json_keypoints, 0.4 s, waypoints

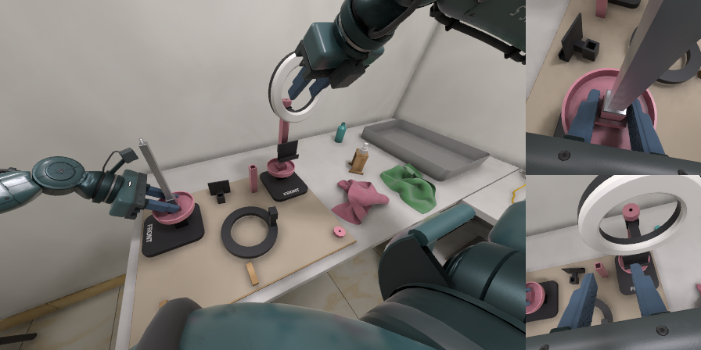R 413 -257 372, 71 1 -71, 1 -100 0, 39. L 484 61 112, 0 -72 -69, -100 0 0, 32. Base. Head -24 40. Camera 107 -34 466, 70 -31 -64, -40 -92 0
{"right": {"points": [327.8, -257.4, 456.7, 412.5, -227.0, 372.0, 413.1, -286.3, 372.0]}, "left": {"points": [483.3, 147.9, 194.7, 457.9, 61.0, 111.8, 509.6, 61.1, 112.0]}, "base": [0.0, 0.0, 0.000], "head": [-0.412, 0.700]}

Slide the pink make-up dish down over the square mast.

{"right": {"points": [327.6, -257.5, 456.8, 412.3, -227.1, 372.1, 412.9, -286.4, 372.2]}, "left": {"points": [482.9, 148.2, 170.1, 448.0, 61.4, 87.3, 517.8, 61.7, 87.0]}}
